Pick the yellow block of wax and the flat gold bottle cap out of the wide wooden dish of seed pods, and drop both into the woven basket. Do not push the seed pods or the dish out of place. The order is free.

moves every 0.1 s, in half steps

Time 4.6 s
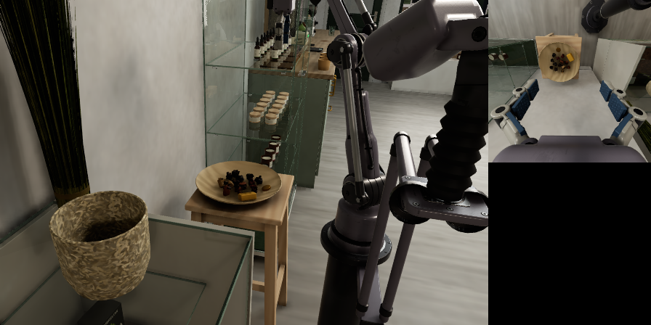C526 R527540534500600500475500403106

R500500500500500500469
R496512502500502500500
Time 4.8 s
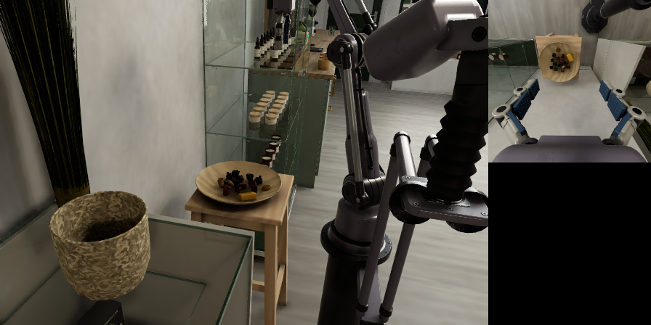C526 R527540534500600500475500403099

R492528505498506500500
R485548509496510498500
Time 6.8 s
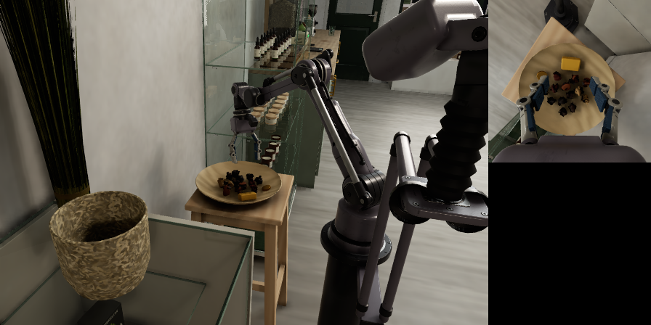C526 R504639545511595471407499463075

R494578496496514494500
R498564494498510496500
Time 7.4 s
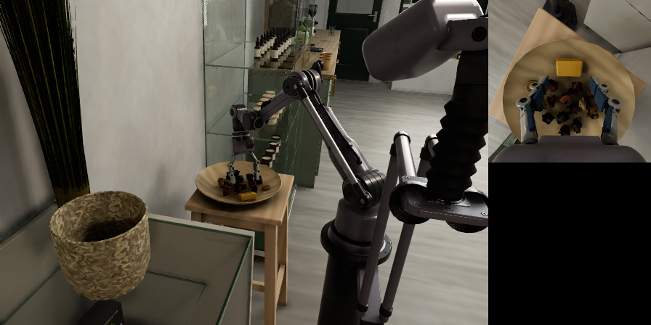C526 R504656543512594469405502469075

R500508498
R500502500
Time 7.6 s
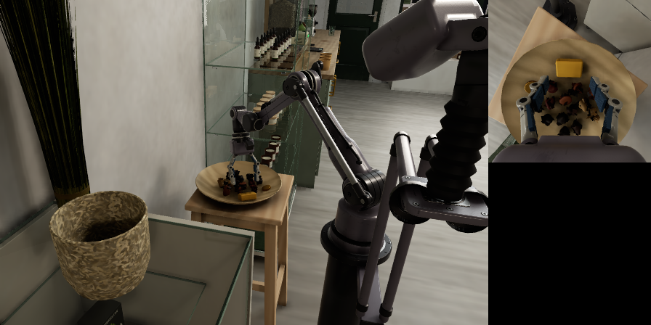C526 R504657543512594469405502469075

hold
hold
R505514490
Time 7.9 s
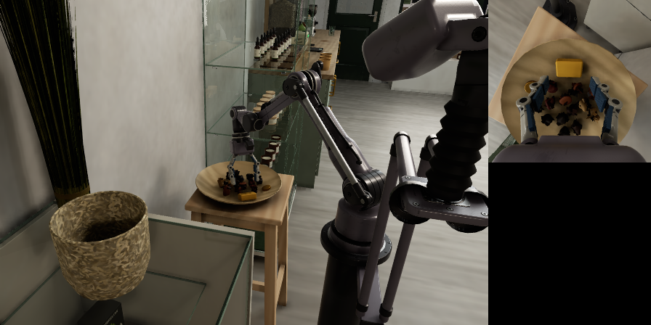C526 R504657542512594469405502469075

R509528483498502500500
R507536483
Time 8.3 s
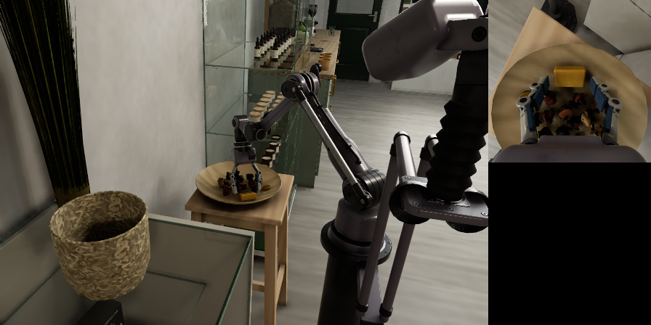C526 R506665539511594468405501470075

R503524490
R500520494
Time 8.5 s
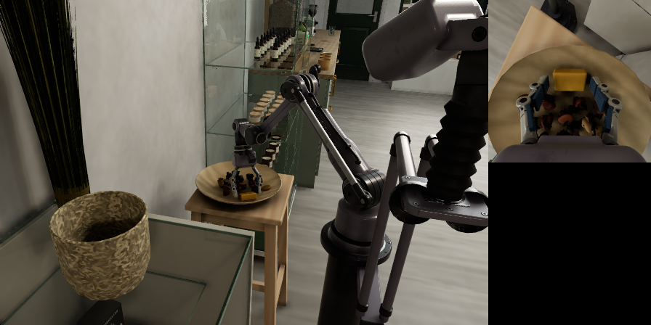C526 R506667538511594468405501470075

R502514496
hold
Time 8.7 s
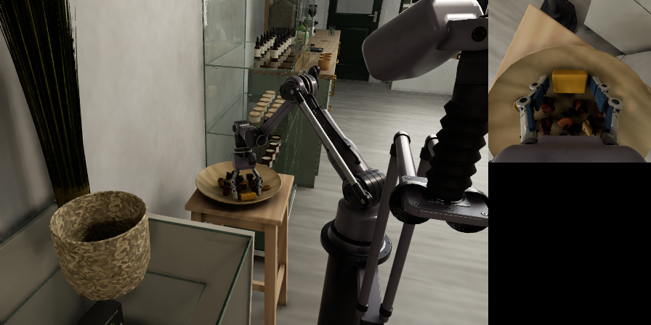C526 R506669537511594468405501470075

hold
R500500500500500502460
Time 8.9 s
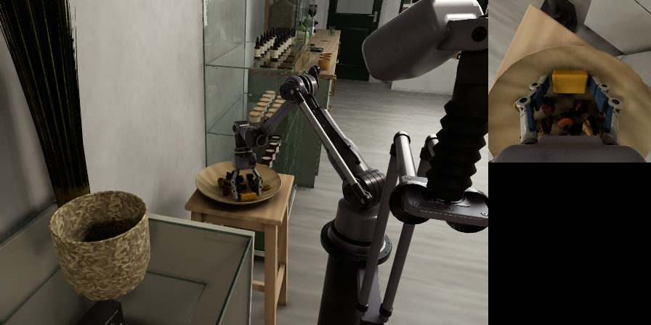C526 R506669537511594468405501470075

R500500500500500502460
R500500500500500500460
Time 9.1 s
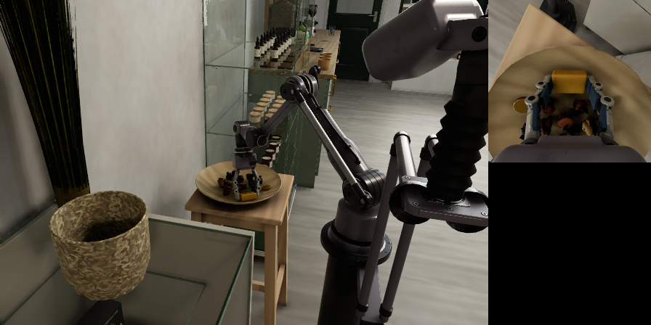C526 R506669537511594468405501470059

R500500500500500498490
R500498500500500500490
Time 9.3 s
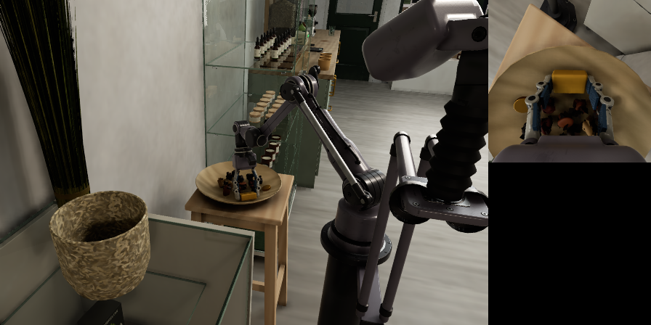C526 R506669537511594468405501470059

R498488504500500500490
R497474508
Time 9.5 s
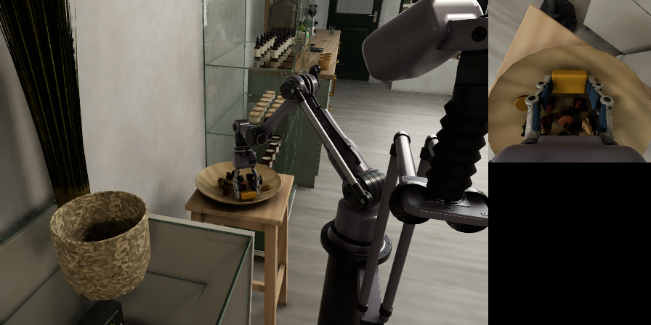C526 R506667538511594468405501470059

R495460510
R495448510
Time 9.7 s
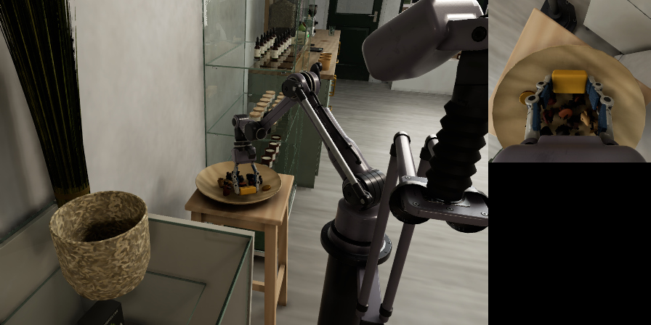C526 R505662539511594468405501470059

R494442504
R494440496
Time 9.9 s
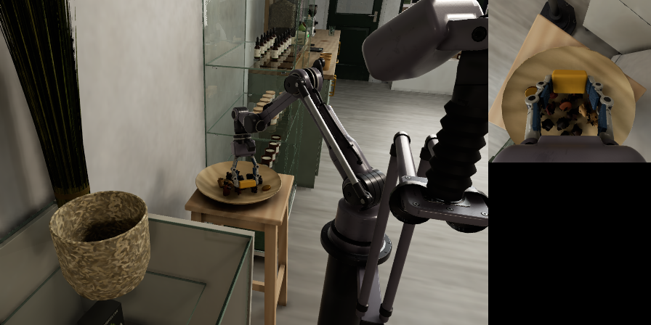C526 R504655539511594468405501470059

R495448492
R497460492
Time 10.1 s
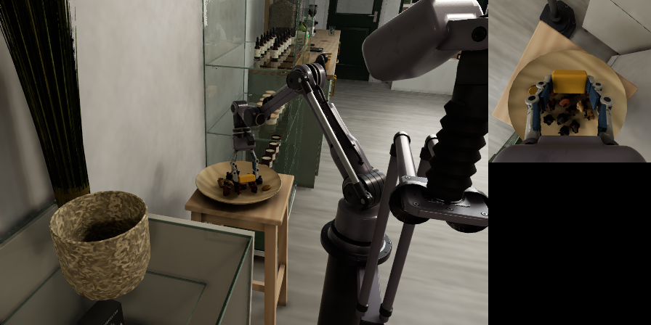C526 R504650538511594468405501470059

R498478496
hold
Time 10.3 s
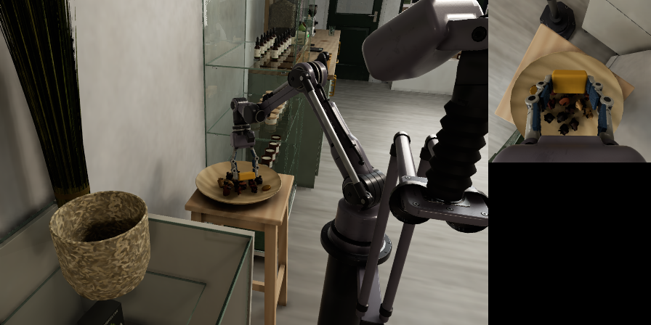C526 R504648538511594468405501470059

hold
hold
R493478487502496502500
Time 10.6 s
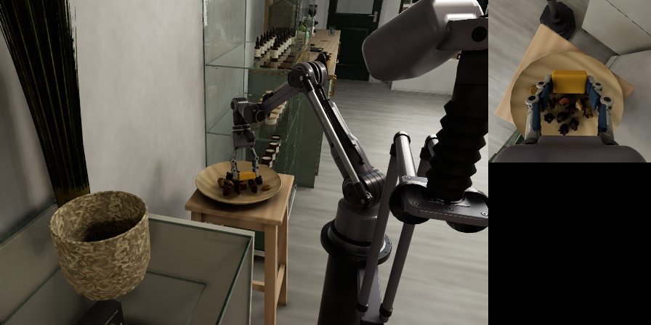C526 R504648538511594468405501470059

R486454471502494502500
R479436458502492504500
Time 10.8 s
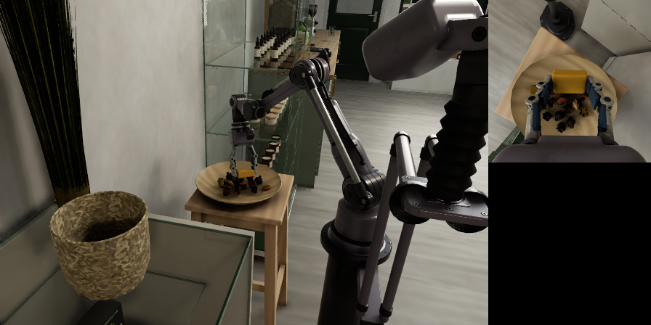C526 R502643535511595469405500468059

R474426448502488506500
R472420442504486506500
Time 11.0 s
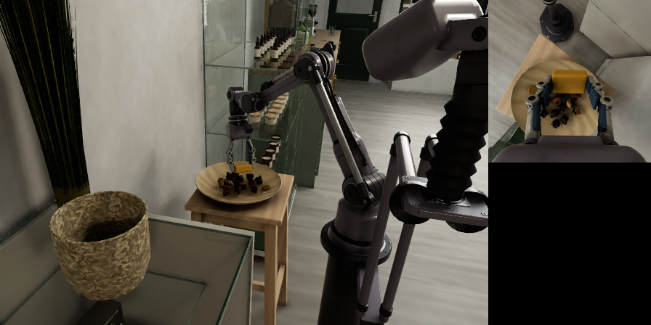C526 R500635530510595471407499464059

R469418437504484506500
R467420435504484506500
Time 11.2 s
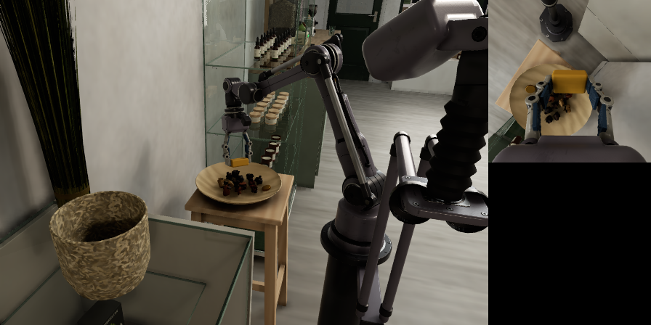C526 R496626523510596473409497458059

R467422431502482506500
R465426429504482506500
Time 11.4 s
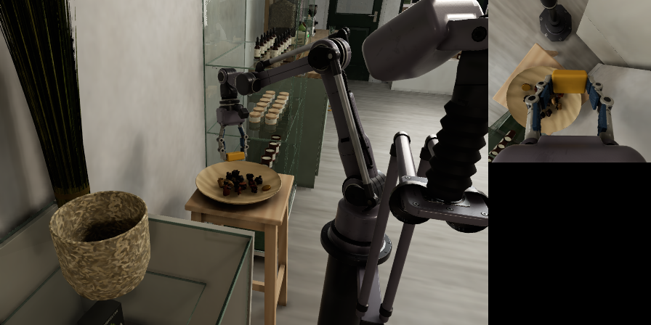C526 R493617515509596475412496452059

R464430425503482508500
R464434423503480508500
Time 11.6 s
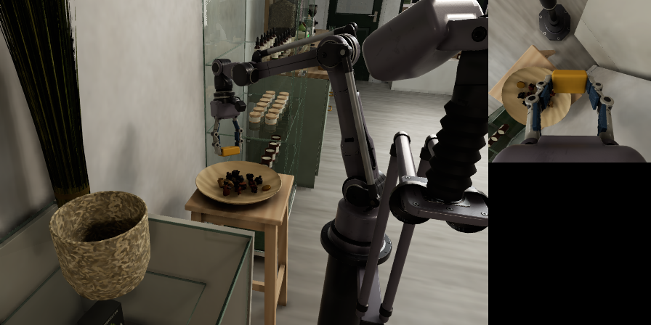C526 R489610507508597477416494446059

R462438423504480506500
R460440419504480506500
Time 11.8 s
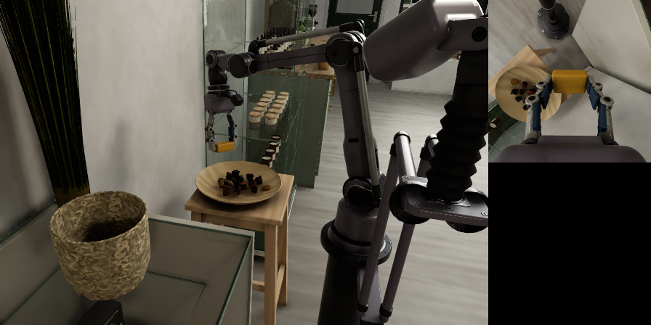C526 R484603498508598480421493439059

R460444417503478508500
R458450415505478508500
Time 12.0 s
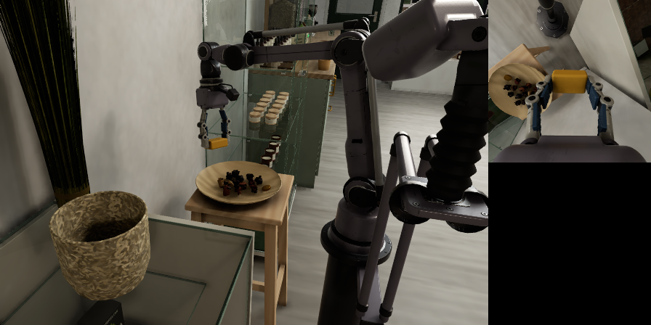C526 R480596489507598482427492433059

R457454412506478506500
R457458412504478506500
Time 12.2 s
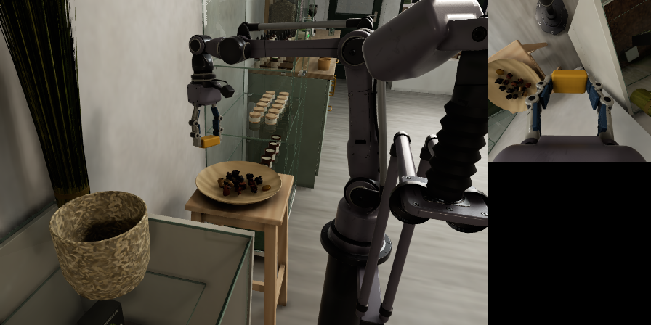C526 R475591480506599485433493426059

R457462410504478506500
R455468408506480506500
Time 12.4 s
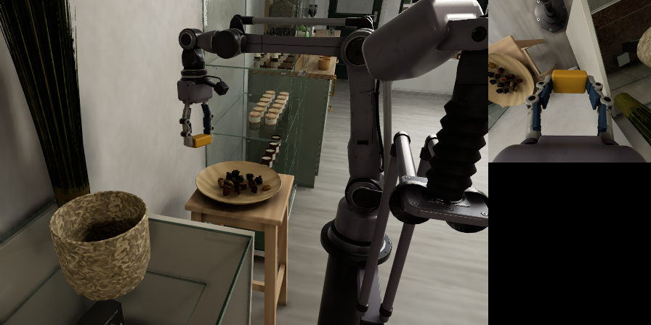C526 R470587470505599487439493421059

R455472406506480504500
R453478406504478504500
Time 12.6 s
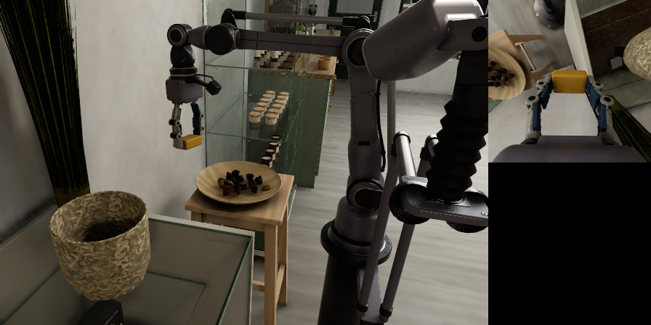C526 R465584459504599490446494416059

R453482404504478504500
R453484404504480504500
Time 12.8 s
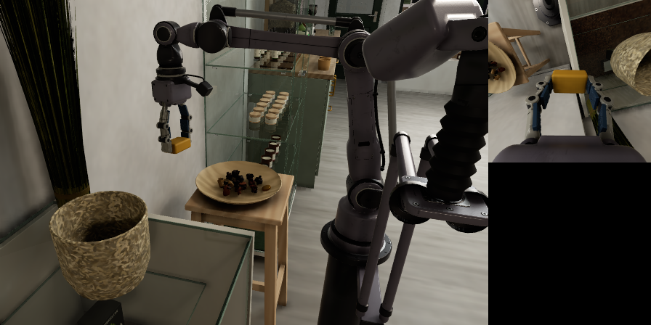C526 R460581449503600492453495412059

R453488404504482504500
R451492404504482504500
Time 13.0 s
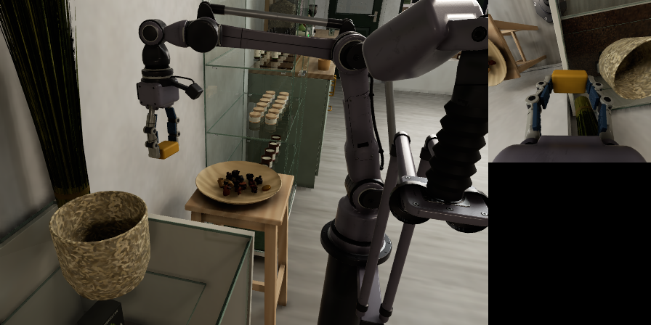C526 R455580438502600494460496409059

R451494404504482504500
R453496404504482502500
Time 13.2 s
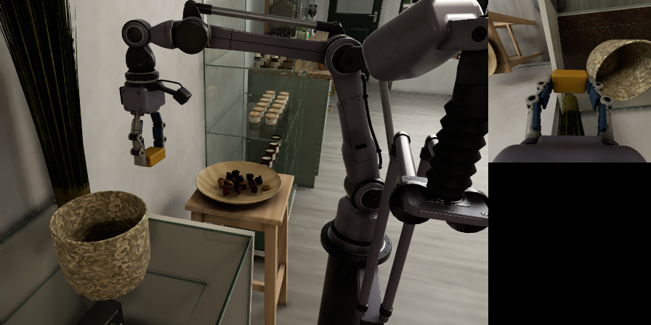C526 R449579428501600496466497406059

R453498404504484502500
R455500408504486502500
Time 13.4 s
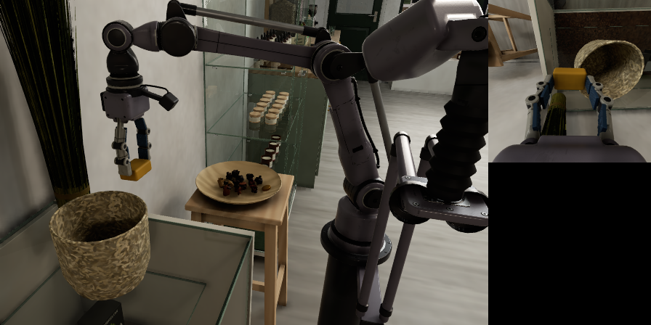C526 R444579417501600498472499404059

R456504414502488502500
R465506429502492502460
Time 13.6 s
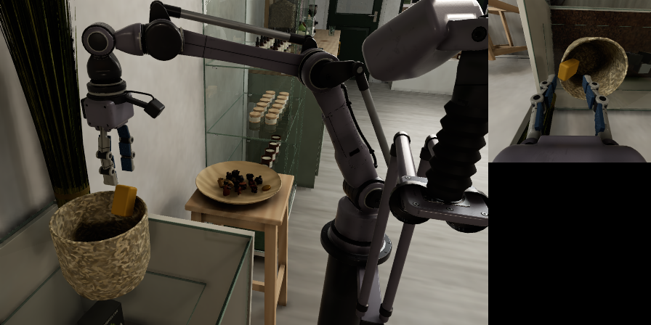C526 R439579407501600500477500403049

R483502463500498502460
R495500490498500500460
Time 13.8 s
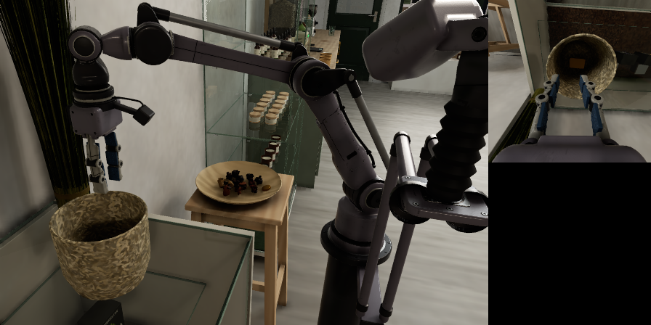C526 R437580402500600500478500402027

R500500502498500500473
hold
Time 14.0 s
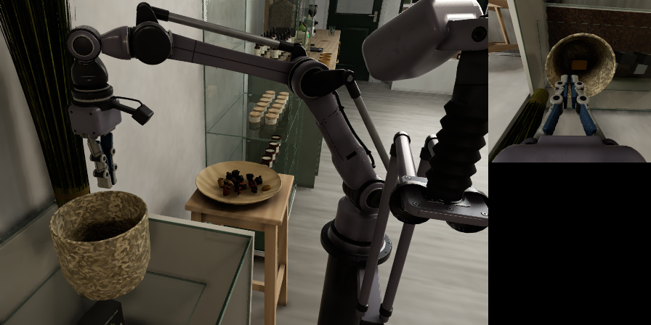C526 R437580402500600500478500402000

hold
R511502517500500500540
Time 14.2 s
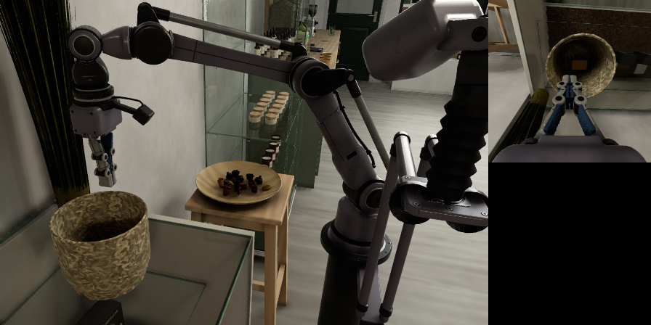C526 R437580402500600500478500402000

R521504538500500498540
R532506559500500496540
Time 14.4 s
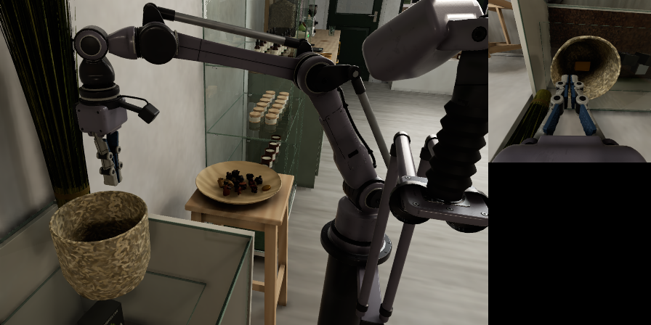C526 R439580406501600500478500402011

R541506573498500496536
R548508586498502496500
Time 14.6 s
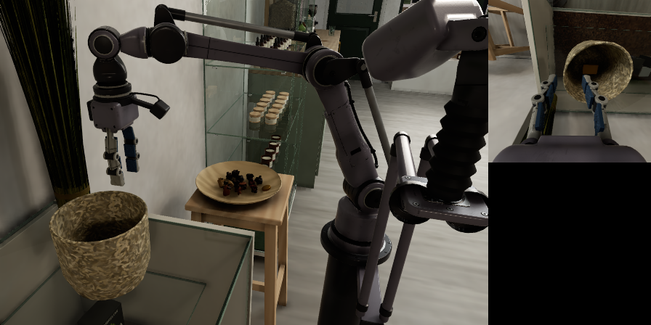C526 R444581414502600499478499402047

R551510592500502494500
R551510592500502494500
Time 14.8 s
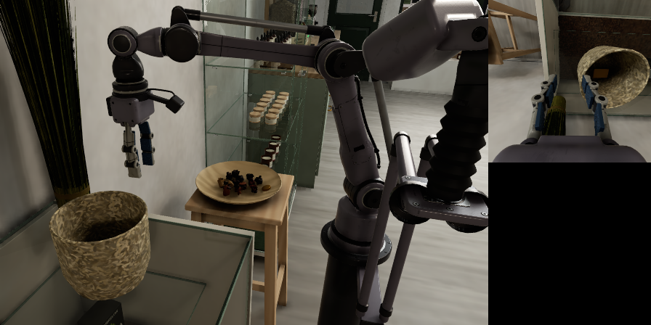C526 R449582424504600499477500403047

R551508592498502494500
R553508594498500494500
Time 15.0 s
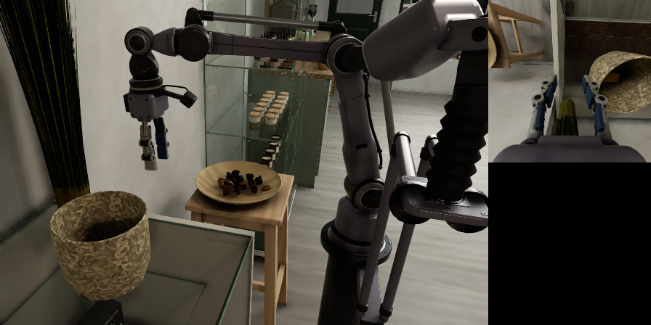C526 R455583435506600498477499403047

R553510594501500492500
R551510592501502492500
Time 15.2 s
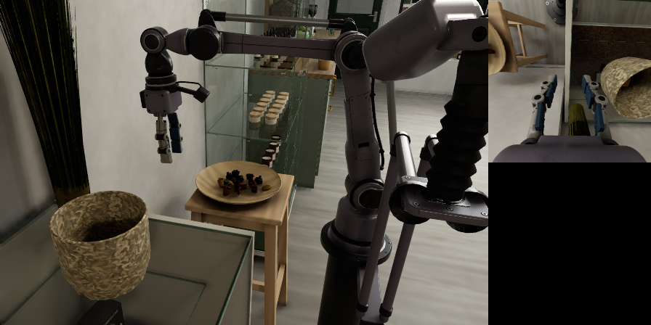C526 R461584445508600497477499403047

R551510594501502492500
R553510594499502492500
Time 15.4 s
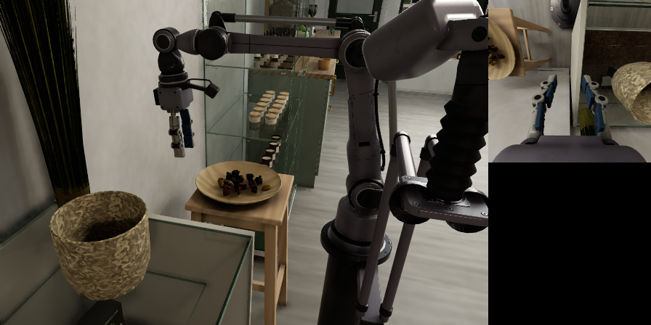C526 R467585455511599497476500403047

R553510592499502492500
R551512592501500492500
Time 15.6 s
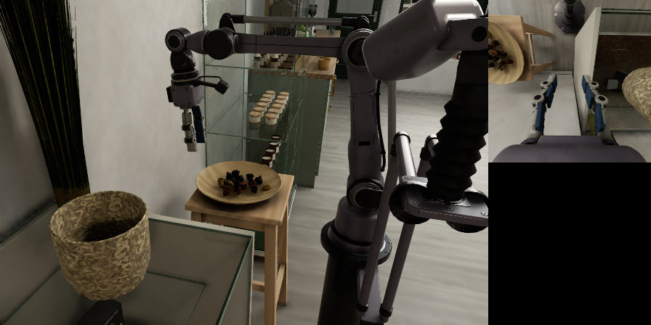C526 R473586466514599496475499403047

R551518592501500492500
R551522592501502492500
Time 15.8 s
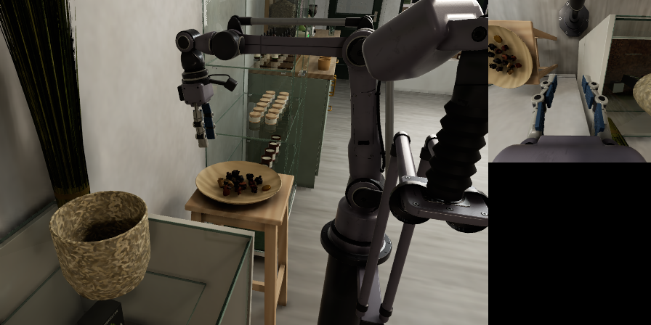C526 R478588476517598495475500403047

R549526590501502492500
R549530590499502492500
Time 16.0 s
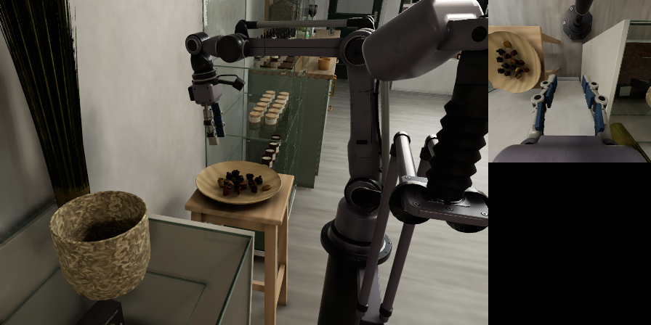C526 R484591486519598495474500403047

R549534588499502490500
R548540586501500490500
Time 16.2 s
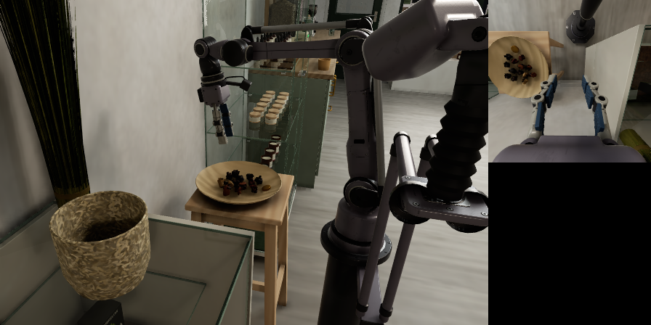C526 R489595496523597494473500404047

R546544586501500492500
R546548584501502492500
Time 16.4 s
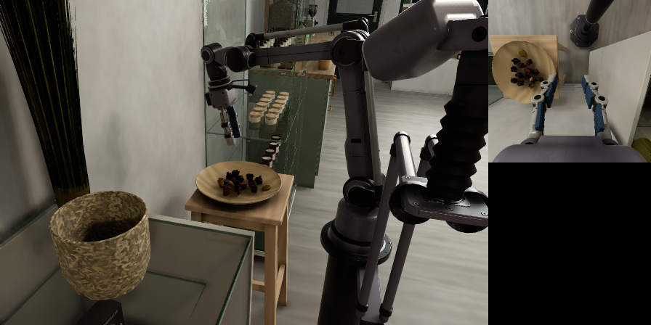C526 R495600505525596494473501404047

R546554582501502492500
R544558578501502492500
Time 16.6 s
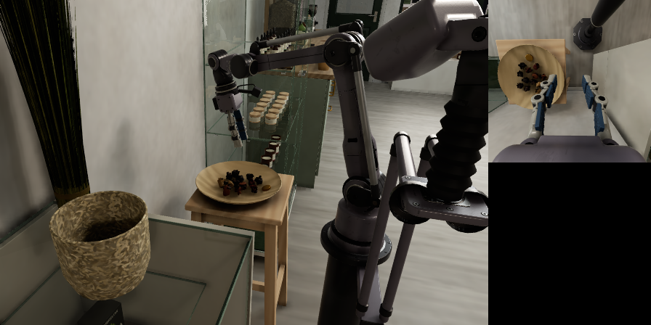C526 R500606514528596493473501404047

R542560577501502492500
R540564575498500494500
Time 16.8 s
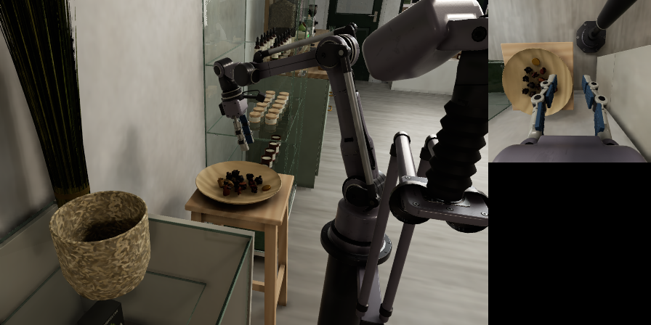C526 R505613523531595493472502404047

R539570571498500494500
R537574567501502492500
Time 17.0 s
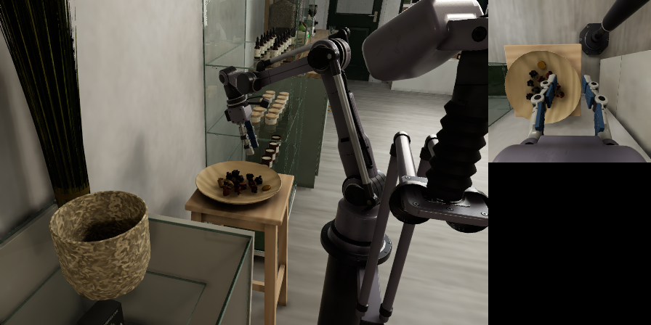C526 R509620531533594492472501404047

R535574565501502492500
R533578563500500494500
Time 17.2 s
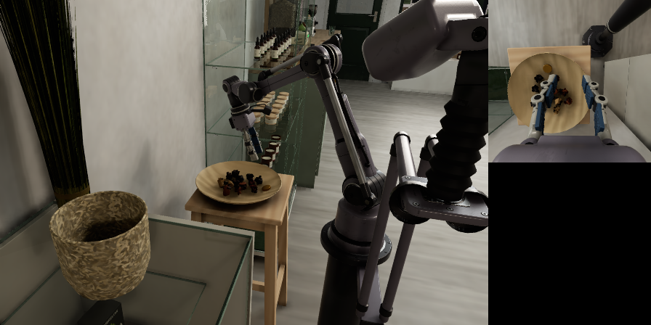C526 R513629538536593491471502404047

R534580559500500496500
R530578552500500496500
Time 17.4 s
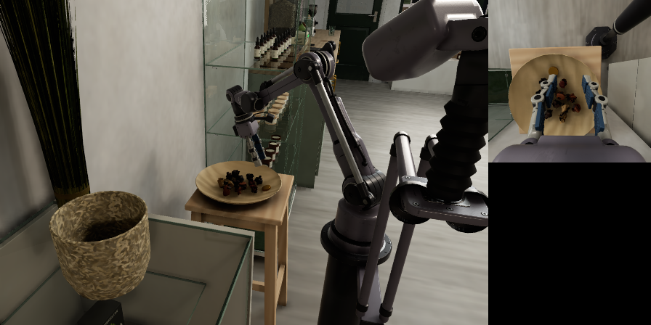C526 R517638544537592491471502404047

R524572548500500496500
R519562540
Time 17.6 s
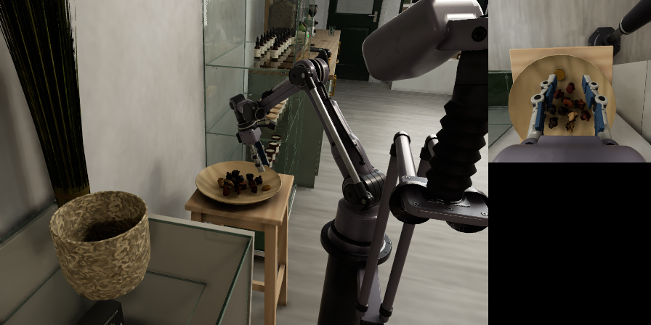C526 R520646550539592491471503404047

R518550531500500498500
R514538521
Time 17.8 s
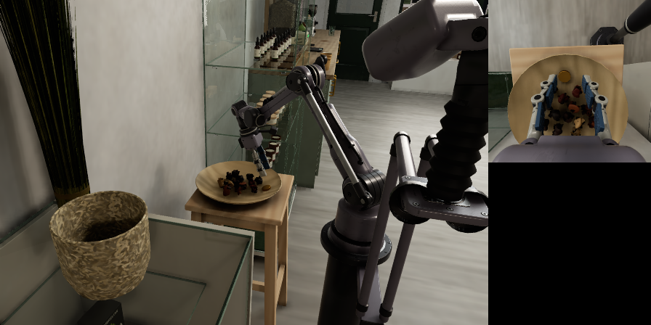C526 R522652553540591491471503404047

R507524515
R503512508
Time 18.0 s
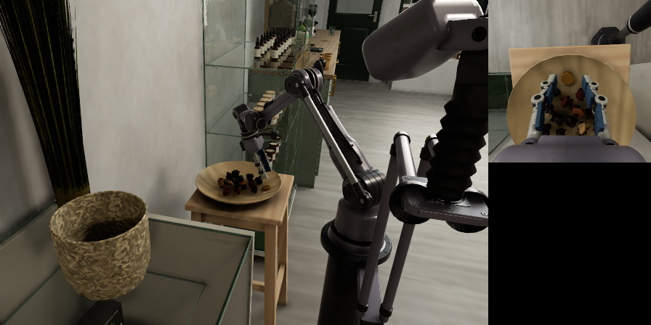C526 R523655555540591491471503404047

R502506504
hold
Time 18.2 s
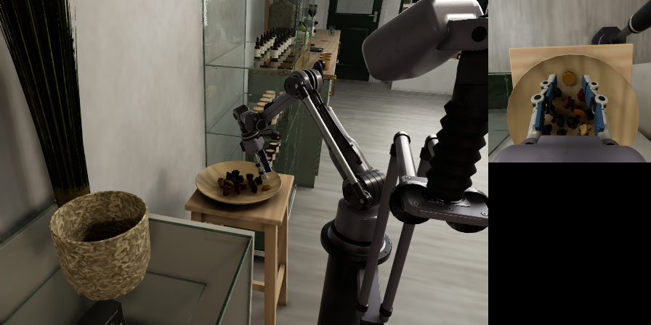C526 R523655556540591491471503404047

hold
hold
R506516498502500502500
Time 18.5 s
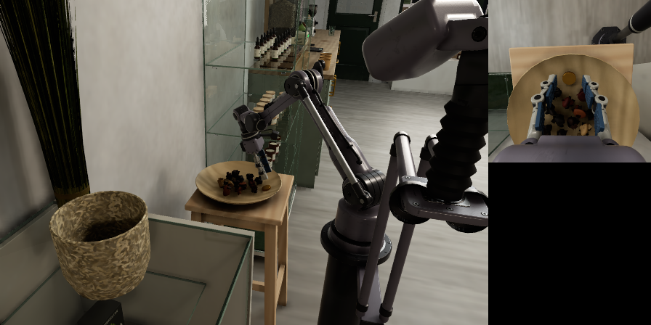C526 R523655556540591491471503404047

R514532499504500504500
R516536499
